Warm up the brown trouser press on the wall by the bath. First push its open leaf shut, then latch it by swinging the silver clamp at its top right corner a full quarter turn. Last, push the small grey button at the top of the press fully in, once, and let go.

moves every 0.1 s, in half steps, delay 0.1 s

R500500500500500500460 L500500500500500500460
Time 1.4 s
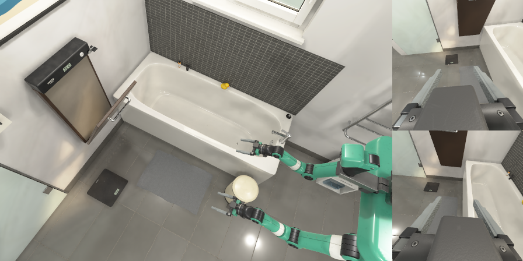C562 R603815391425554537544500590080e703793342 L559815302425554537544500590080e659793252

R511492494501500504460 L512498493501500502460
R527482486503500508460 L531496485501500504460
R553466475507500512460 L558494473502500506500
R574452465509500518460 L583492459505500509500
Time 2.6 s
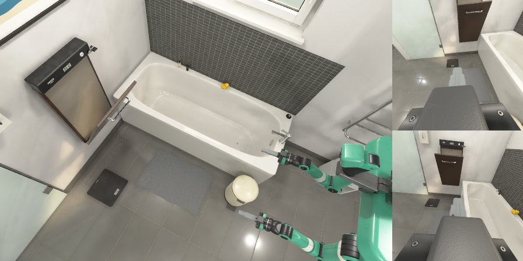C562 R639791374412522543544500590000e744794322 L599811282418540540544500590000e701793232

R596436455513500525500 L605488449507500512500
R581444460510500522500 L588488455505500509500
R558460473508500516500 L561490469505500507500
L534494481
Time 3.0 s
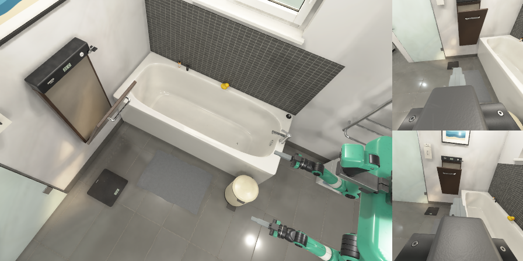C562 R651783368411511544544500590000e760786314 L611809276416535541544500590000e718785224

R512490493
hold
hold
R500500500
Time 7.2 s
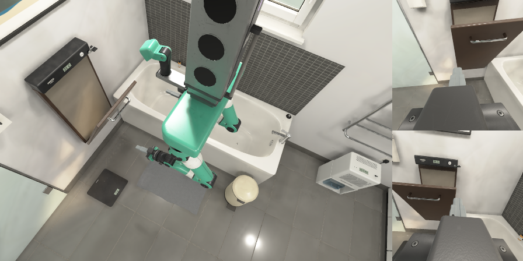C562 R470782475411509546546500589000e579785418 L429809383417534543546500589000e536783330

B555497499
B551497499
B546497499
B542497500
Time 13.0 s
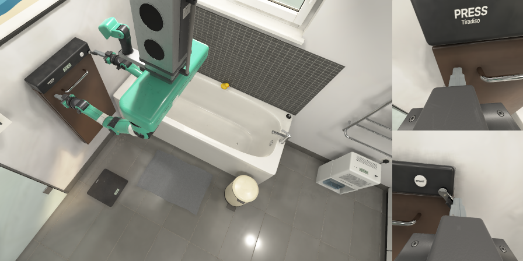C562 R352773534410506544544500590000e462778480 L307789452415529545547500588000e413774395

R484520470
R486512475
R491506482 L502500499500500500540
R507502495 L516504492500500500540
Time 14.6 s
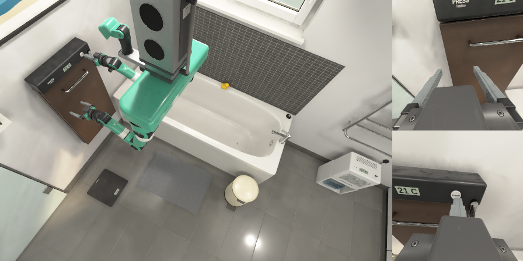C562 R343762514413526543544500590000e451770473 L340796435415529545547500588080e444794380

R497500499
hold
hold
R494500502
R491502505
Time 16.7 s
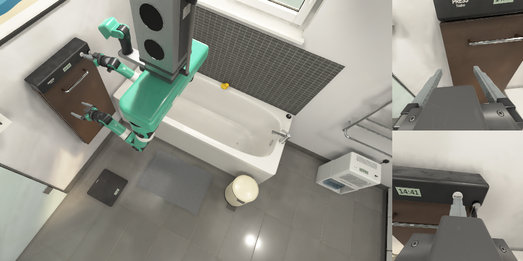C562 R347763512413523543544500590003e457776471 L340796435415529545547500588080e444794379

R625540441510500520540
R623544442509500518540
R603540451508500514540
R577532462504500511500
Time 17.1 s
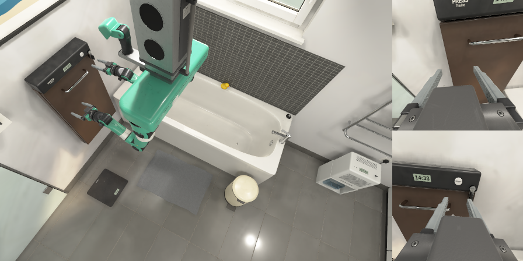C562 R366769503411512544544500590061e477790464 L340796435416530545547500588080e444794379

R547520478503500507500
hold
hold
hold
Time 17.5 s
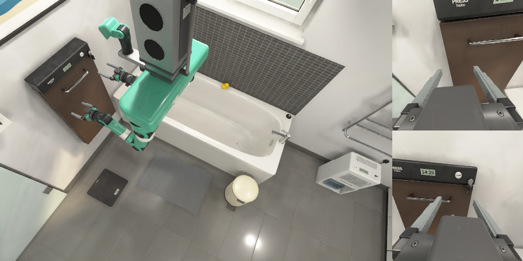C562 R374772499410507544544500590079e484793463 L340796435416530545547500588080e444794379

hold
hold
hold
hold
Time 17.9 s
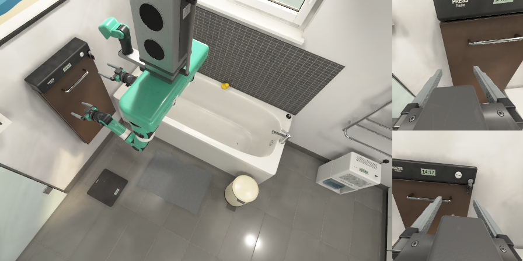C562 R374772499410507544544500590079e484793462 L340796435415529545547500588080e444794379

hold
hold
hold
hold
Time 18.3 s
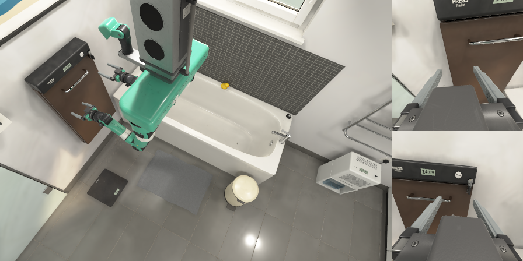C562 R374772499410507544544500590079e484793462 L340796435415529545547500588080e444794379

hold
hold
hold
hold
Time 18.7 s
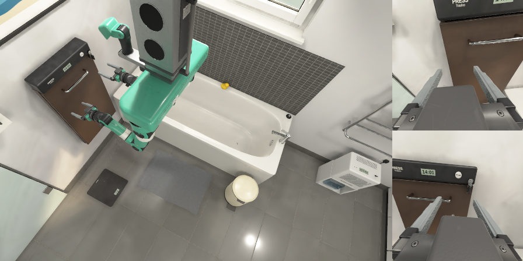C562 R374772499410507544544500590079e484793462 L340796435415529545547500588080e444794379

hold
hold
hold
hold
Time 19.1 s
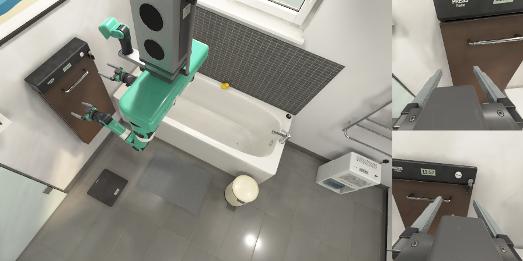C562 R374772499410507544544500590079e484793462 L340796435415529545547500588080e444794379

done
